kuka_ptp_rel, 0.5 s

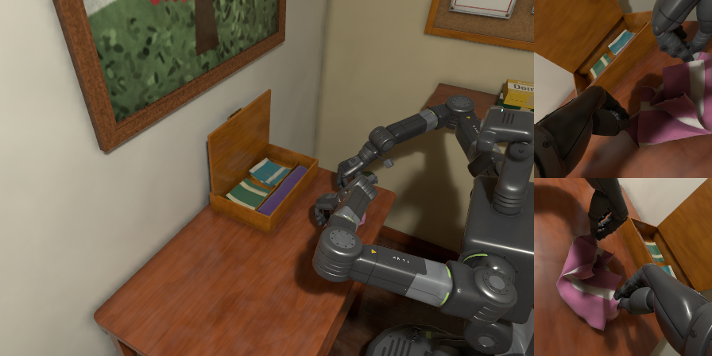R joints 122 62 -115 116 87 -44 16, 491 -202 67, 0 0 -100, 76 65 0, 0, tips 10 41 124, 23 45 124, 2 52 127, -12 45 120, -28 49 109. L joints 109 18 -100 108 59 -73 82, 499 -35 62, 0 0 -100, -97 26 0, 0, tips 14 -40 125, 19 -53 126, 3 -51 126, -13 -47 121, -28 -49 110. Torso joints 183. Camera 237 894 982, 37 -69 -62, -88 -47 0

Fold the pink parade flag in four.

R: PTP_REL {A1 4.66, A2 -0.44, A3 -0.22, A4 0.50, A5 0.89, A6 -3.16, A7 4.27}
L: PTP_REL {A1 3.65, A2 2.72, A3 1.79, A4 1.83, A5 4.40, A6 -1.01, A7 -2.20}
